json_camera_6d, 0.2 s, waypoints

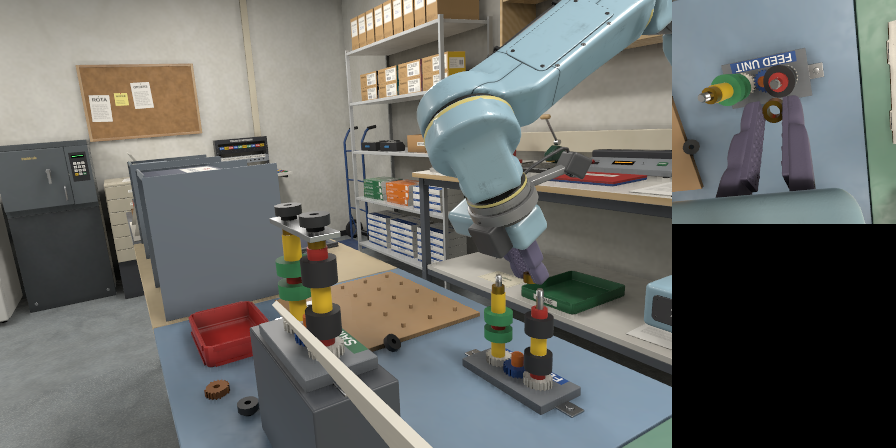R 225 53 508, 51 76 39, 45 15 -88, 15. Camera 344, -8 -97 -22
{"arm": {"position": [0.225, 0.053, 0.508], "rotation": [0.733, -0.626, 0.265, 0.448, 0.151, -0.881], "gripper": 0.015}}

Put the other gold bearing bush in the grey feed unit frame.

{"arm": {"position": [0.238, 0.057, 0.516], "rotation": [0.738, -0.619, 0.268, 0.447, 0.151, -0.882], "gripper": 0.000}}
